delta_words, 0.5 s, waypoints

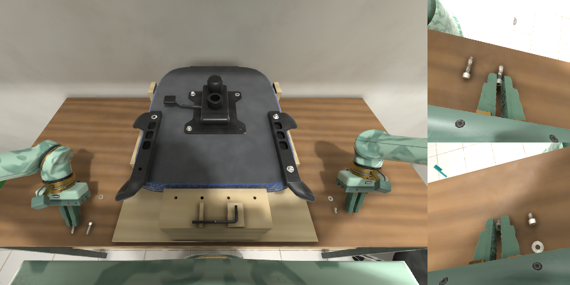R 433 569 156, 0 82 -57, -100 0 0, 8. L -421 568 118, 0 82 -57, -100 0 0, 9. Base. Head 0 54. Camera 1388, 0 81 58, 100 0 0

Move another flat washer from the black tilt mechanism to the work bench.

R left 6 up 34 away 5 tipaway 1 ccw 2 tipleft 1 open 15 L right 3 up 24 tipaway 1 cw 2 tipright 1 open 15 B500500500
